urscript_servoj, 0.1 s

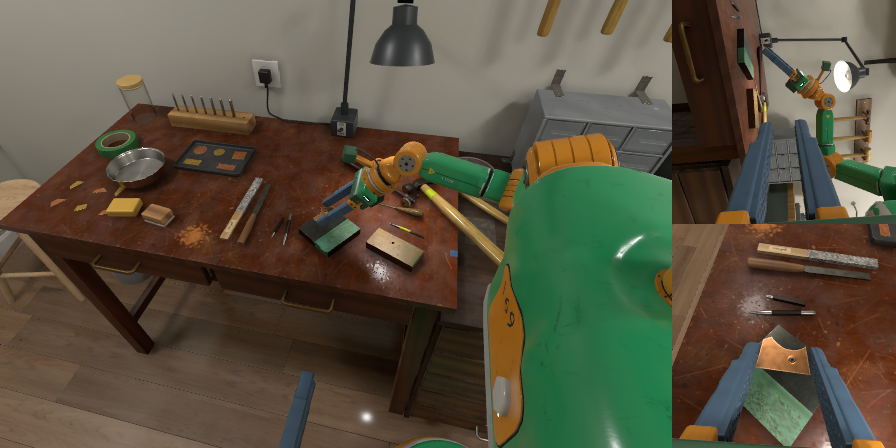R joints -18 41 25 97 -121 50 -21, 398 -388 74, 71 3 -70, 4 -100 0, 48. L joints 17 26 -35 66 -51 73 -21, 327 -8 116, 1 -100 -1, 0 -1 100, 20. Torso joints 795. Camera 234 168 644, 17 -67 -73, -97 -23 -2
servoj([-0.3163, 0.7136, 0.4334, 1.7006, -2.1145, 0.8795, -0.3595]) # right
rq_move(101) # right
servoj([0.3001, 0.4543, -0.6114, 1.1525, -0.8820, 1.2657, -0.3733]) # left
rq_move(191) # left
set_torso([0.795])

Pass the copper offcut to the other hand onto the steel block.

servoj([-0.2796, 0.6739, 0.4062, 1.6584, -2.2140, 0.8413, -0.2979]) # right
rq_move(108) # right
servoj([0.3002, 0.4539, -0.6114, 1.1517, -0.8817, 1.2666, -0.3740]) # left
